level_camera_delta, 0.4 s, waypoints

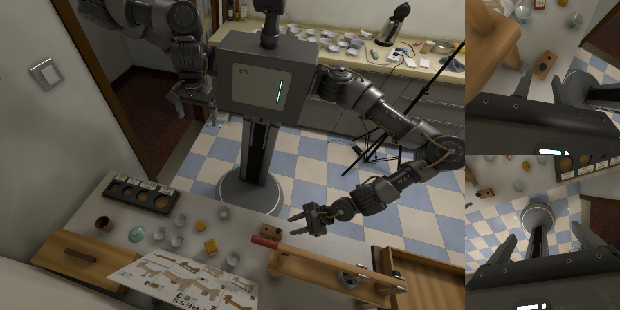R -112 472 541, 0 100 0, -95 0 31, 110. L 244 814 301, -67 74 -1, -1 0 100, 40. Base. Camera 924, 1 78 63, 100 -1 0

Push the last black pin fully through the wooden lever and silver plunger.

R500500500 L458546501501500501500 B500500500
